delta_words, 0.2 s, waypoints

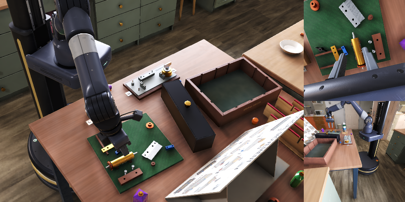R -53 816 585, 22 97 14, 54 0 -84, 40. Base. Camera 1745, 4 72 70, 100 -5 0

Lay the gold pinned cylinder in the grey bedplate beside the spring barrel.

R left 3 down 15 near 10 tipaway 0 B500500500
